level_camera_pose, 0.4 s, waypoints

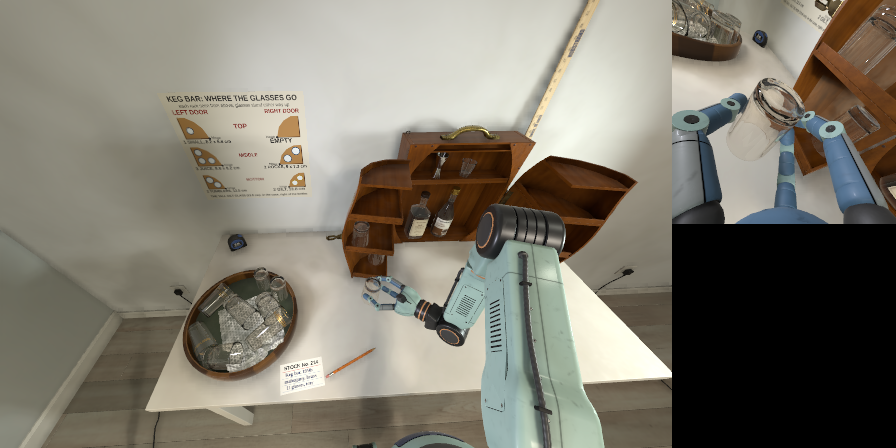R 137 679 424, -76 17 63, 63 -4 77, 41, tips 0 -54 147, 10 12 149, -12 12 150. Base. Head -3 43. Camera 784, 0 68 73, 100 0 0
R534670356424517563563496577041t500500500i500500500m500500500 B500500500 E500500

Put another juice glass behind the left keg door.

R562648371424520562563499577026t500520498i496490497m504490497
